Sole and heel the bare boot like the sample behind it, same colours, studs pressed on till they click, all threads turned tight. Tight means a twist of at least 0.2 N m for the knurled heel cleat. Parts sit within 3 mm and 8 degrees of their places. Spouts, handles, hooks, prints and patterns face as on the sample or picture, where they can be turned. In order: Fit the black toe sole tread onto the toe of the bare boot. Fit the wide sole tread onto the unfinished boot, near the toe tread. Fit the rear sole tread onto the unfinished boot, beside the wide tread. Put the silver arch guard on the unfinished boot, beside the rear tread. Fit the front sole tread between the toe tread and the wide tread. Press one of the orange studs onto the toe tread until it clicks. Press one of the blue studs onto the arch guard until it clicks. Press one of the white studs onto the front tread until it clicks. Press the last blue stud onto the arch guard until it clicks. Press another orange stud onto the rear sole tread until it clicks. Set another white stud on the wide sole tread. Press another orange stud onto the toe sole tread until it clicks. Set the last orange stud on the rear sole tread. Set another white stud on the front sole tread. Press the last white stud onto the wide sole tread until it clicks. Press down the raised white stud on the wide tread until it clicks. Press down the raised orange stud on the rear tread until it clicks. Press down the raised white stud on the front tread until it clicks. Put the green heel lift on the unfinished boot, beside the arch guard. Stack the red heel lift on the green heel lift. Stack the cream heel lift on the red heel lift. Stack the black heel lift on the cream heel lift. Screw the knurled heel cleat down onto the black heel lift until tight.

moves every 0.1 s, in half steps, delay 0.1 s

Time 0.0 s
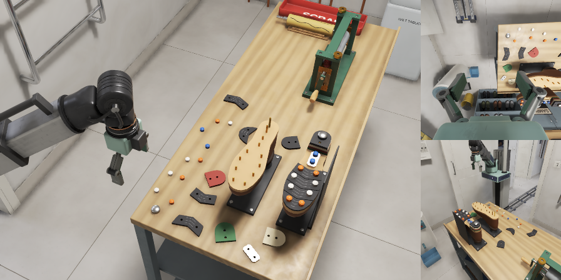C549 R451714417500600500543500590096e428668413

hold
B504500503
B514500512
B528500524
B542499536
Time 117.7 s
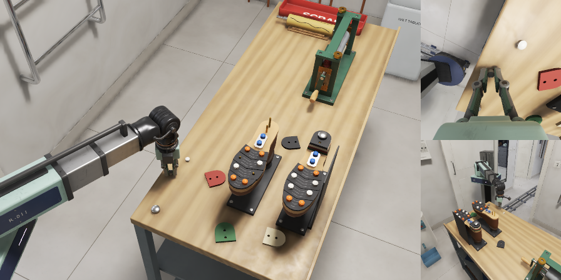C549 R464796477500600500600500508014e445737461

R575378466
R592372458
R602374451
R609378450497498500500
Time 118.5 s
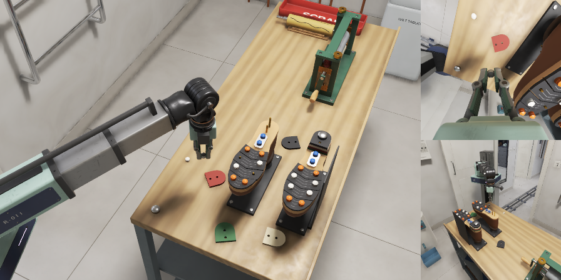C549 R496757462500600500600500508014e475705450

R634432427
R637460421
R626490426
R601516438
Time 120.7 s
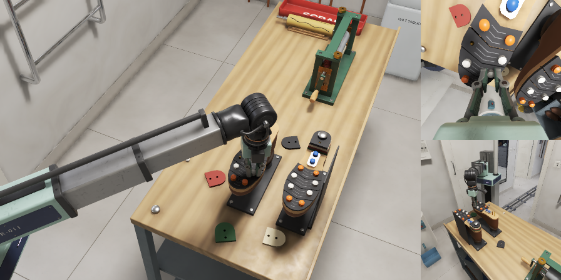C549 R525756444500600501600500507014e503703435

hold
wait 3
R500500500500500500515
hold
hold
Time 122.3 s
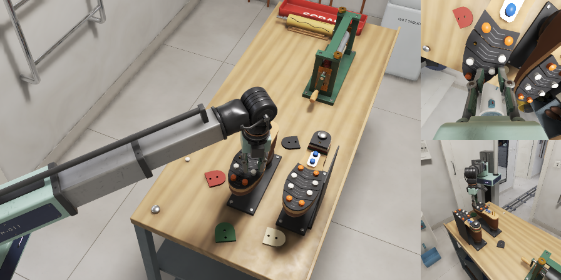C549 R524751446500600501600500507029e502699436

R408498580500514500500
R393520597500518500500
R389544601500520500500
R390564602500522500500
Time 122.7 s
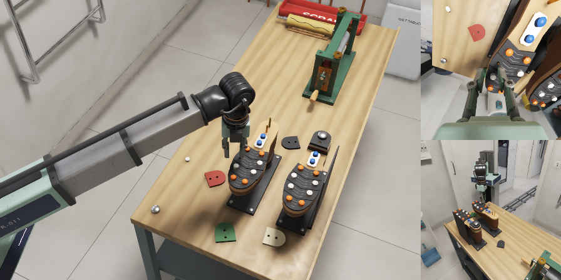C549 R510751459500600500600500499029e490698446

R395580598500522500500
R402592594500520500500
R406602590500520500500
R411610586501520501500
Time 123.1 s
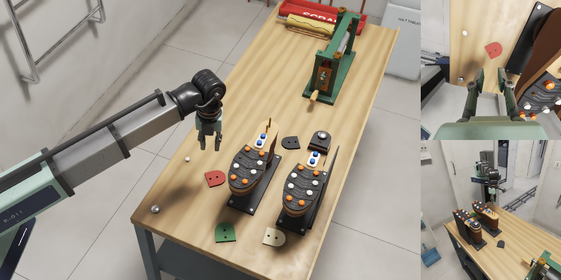C549 R494763474501600500599499487029e475708459

R418616582501520501500
R424618577501518501500
R436614563500514500500
R453600544500510500500
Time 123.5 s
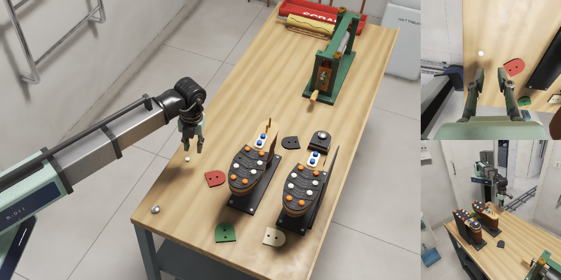C549 R481782487500600500597500477029e463724471

R472574526
hold
hold
hold
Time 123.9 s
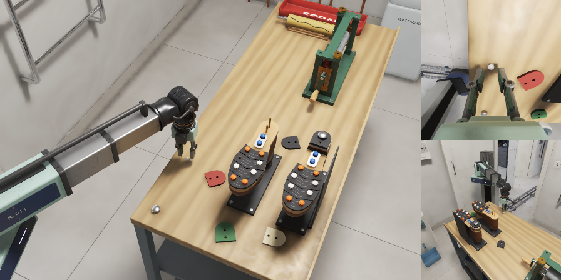C549 R476793492500600500596500474029e457736476

R500502500
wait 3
R501518499
R503534500501502501500
R503540500
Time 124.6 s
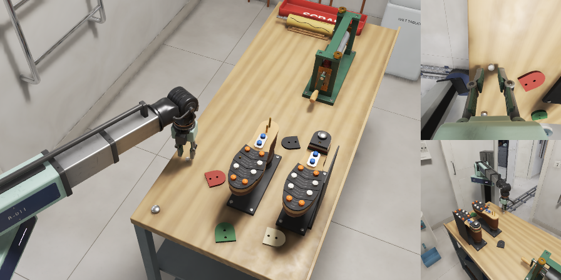C549 R476794492500600500596500474029e457736476

R501534501
R500520500500500500500
hold
R500504500
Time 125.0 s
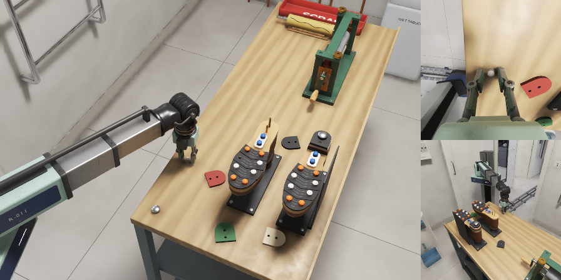C549 R476800492500600500596500473029e458741476

hold
hold
R500500500500500500471
hold
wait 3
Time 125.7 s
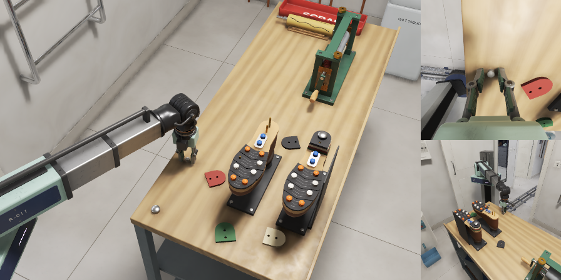C549 R476800492500600500596500473027e458742476

hold
hold
hold
R503486497
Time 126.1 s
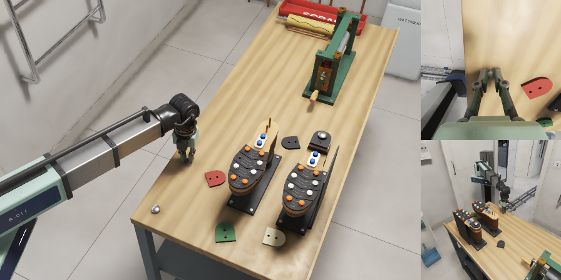C549 R476800492500600500596500473014e458742476

R509462492
R523430481
R542402463
R558384448
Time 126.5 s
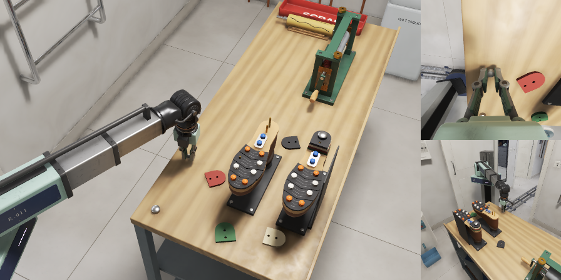C549 R479791490500600500596500473014e460734473

R572376436
R579376429
R583378425
R587382424
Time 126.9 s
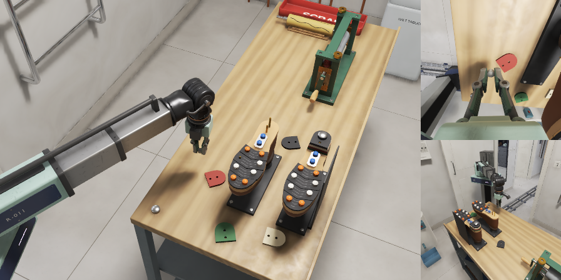C549 R491772479500600501596500473014e471717464

R590386421497500500500
R598398420
R602416419
R594444431500500500500
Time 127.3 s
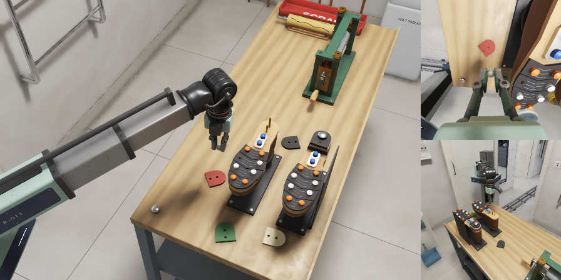C549 R506755466500600500596500473014e485702454

R577476447
R552500468
R530512483
R513512493
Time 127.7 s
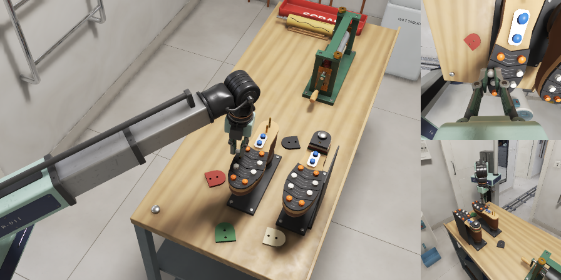C549 R516752459499600500596501473014e495700448

hold
hold
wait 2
R500504500
R500508500
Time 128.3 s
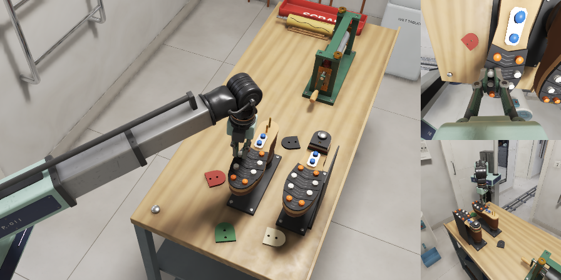C549 R517753459500600500596500473014e495701448

R500514500501500499500
R500520500
R500526500
R500528500
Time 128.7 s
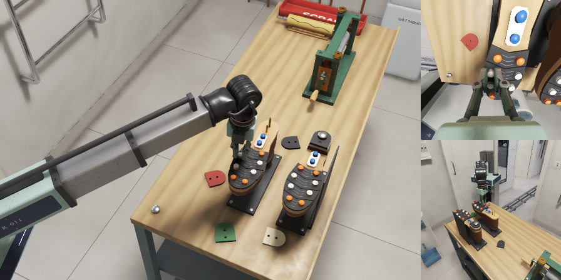C549 R517755459500600500596500473014e495702448

R500526500
R500524500
R500512500
R500500500
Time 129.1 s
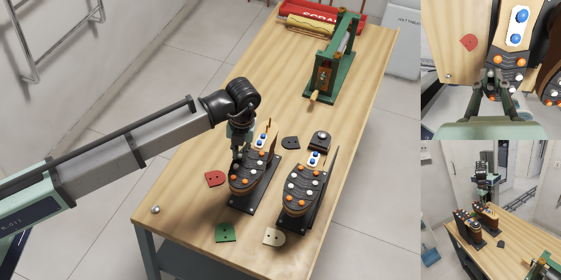C549 R517756459501600501596499473014e495703448

R500498500
hold
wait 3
R500498500500500500510
R500498500500500500509
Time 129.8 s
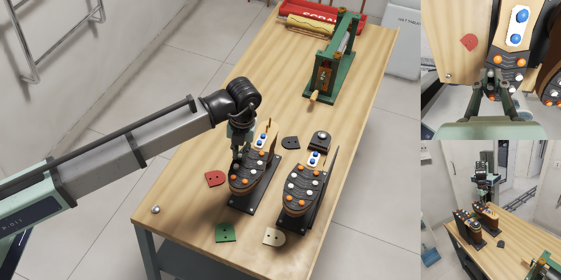C549 R517756459500600501596500473014e495703448

hold
hold
hold
hold
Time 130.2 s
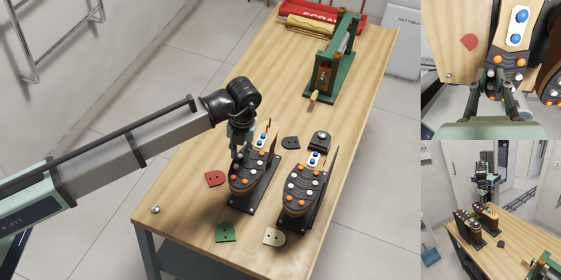C549 R517755459500600501596500473023e495703448

R500492500
R500478500499500501500
R500474500
R500480500
hold
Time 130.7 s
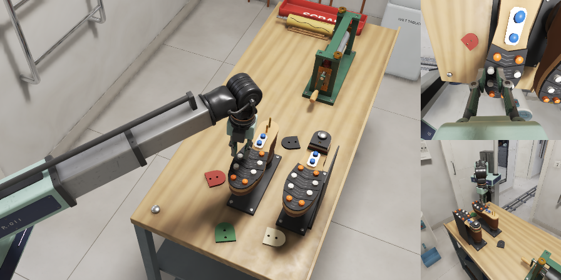C549 R517752459500600500596500473023e495700448

hold
hold
R527500488500500500477
R553500475
R576500464
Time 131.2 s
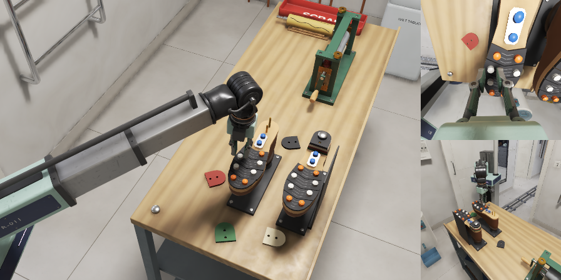C549 R517752459500600500596500473023e496699448

R578502463
R557508474
R532518484
R511528495
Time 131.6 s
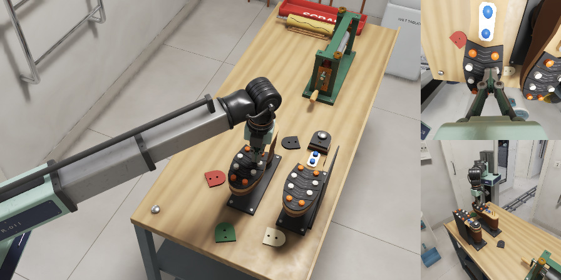C549 R529752453499600500596501473000e507700444

R501534499
R503536500499500499500
R503532500
R500510500
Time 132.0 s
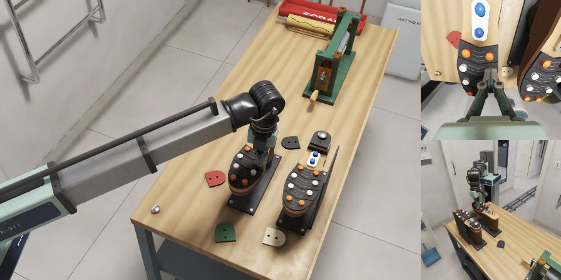C549 R530754452500600500596500473000e508701443

R500490500
R500486500
hold
hold
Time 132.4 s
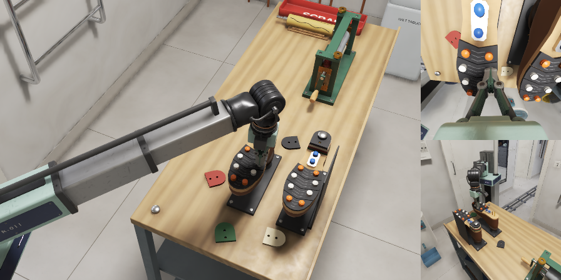C549 R531753452500600500596500473000e508700443

R500496500
hold
hold
R506500533
R512502560501500501500
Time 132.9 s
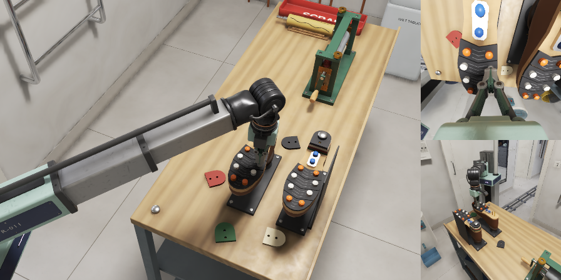C549 R530752452500600500596500473000e508699443

R513508561
R510518540
R504528513
R501536504
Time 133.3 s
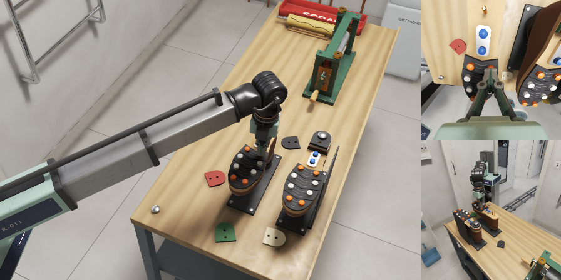C549 R532753460500600500596500473000e510700450

R500534503
R501530501500500500500
R500510503
R500490503
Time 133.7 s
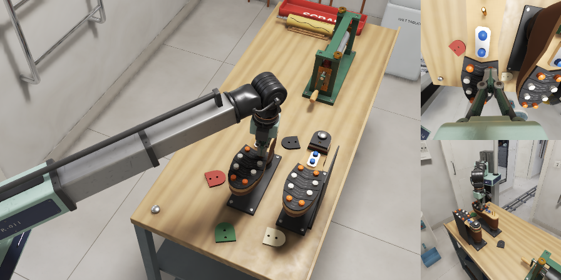C549 R532754460500600500596500473000e510701450

R500486503
R500486503
hold
hold
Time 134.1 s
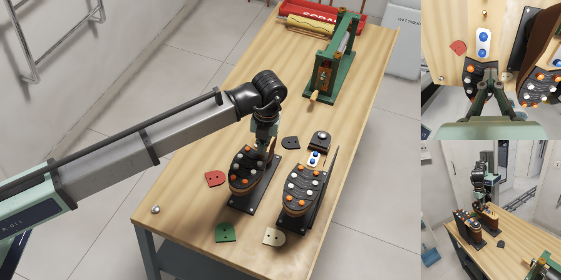C549 R532752461500600500596500473000e510699451

hold
R500498500
hold
R497500494
R487500468
R474502437
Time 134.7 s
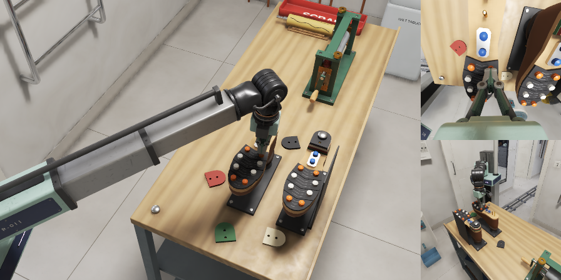C549 R532752460500600500596500473000e509699450

R465502412
R462502404
R473510430
R484518460
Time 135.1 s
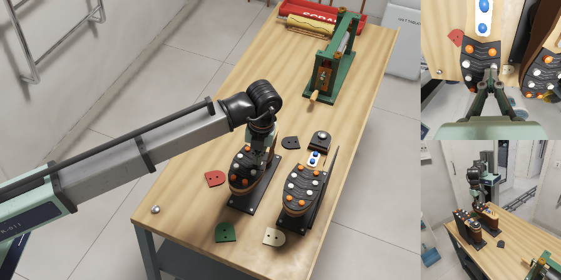C549 R527752448500600500596500473000e503700437

R495530486
R499536499
R499536499
R500532500
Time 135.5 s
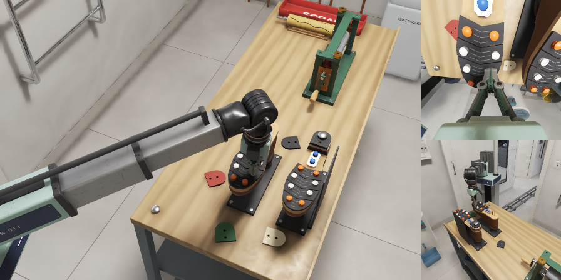C549 R526753444501600501596499473000e503701436

R500510500
R500490500
R500486500
hold
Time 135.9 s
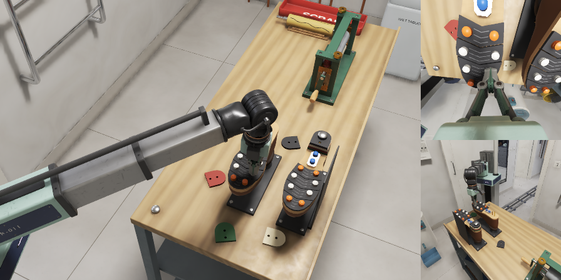C549 R526754445500600500596500473000e503701436

hold
hold
hold
hold
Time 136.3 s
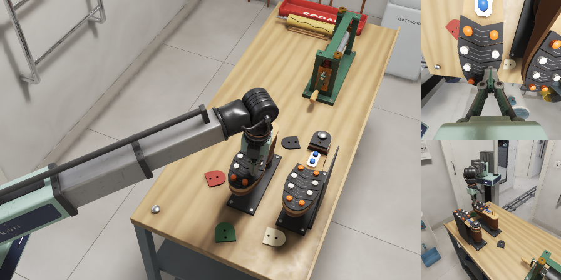C549 R526752444500600500596500473000e503699436

R495492491500488500540
R489484483500476500540
R480480467500456500540
R473484457499438501540
R469488449497424500540
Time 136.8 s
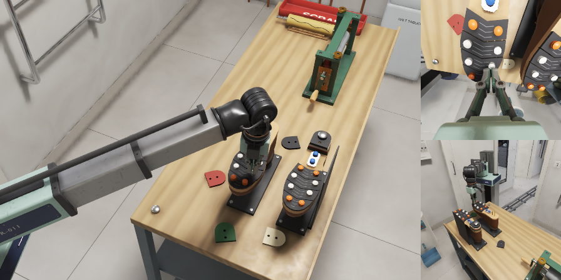C549 R524750441500600500599500488023e500697432

R465492445497418500537
R465496445499416499500
R466502447499414499500
R468506448497414500500
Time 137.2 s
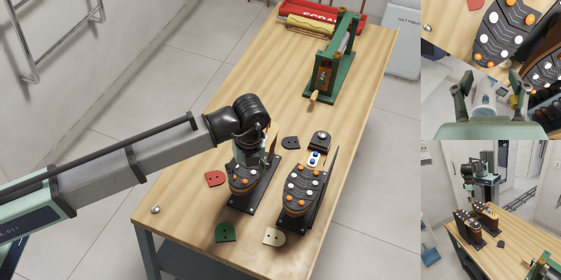C549 R518748433500600499595500532073e494697425

R469510452497414500500
R470512457497414500500
R473516459499414499500
R474522461499414499500
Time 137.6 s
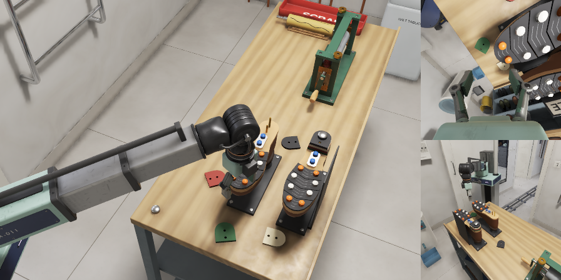C549 R514749426501600499574500568073e490698420

R476526465500414500500
R478530468500412500500
R481534474500412500500
R481538477499414499500
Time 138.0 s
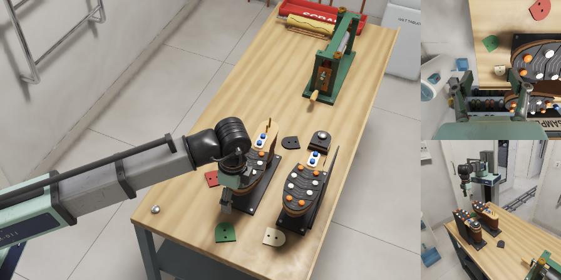C549 R510753420502600499534500594073e485701414

R484542480499414499500
R484546482499414499500
R485548484500414500500
R486550488500414500500
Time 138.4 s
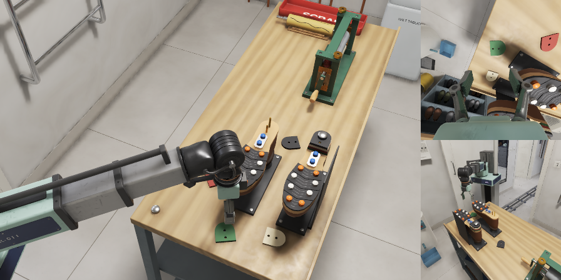C549 R507761416503600500481500598073e481709410

R489554491500414500500
R490558495500414500500
R493560498500414500500
R496564501500412500500
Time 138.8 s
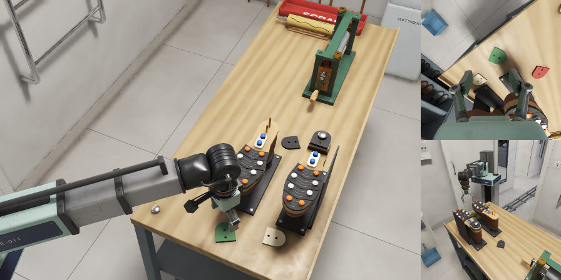C549 R505769415502600502438500579073e479716408

R497564506500412500500
R500566511500414500500
R502568517499414501500
R505570523497416500500
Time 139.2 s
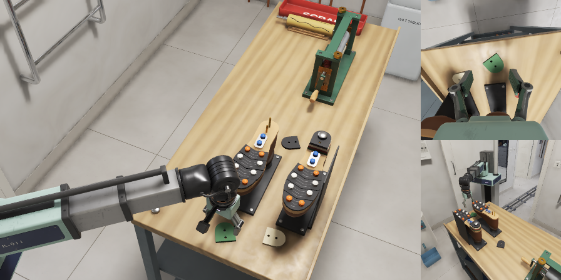C549 R504780416501600503409500541073e480725409

R509570527496420501500
R509566524496434501500
R509558522497452500500
R507540513497470500500
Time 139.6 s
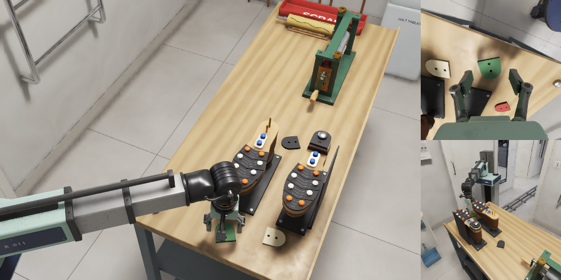C549 R506790420500600501400500504073e482732412

hold
hold
R499502501
hold
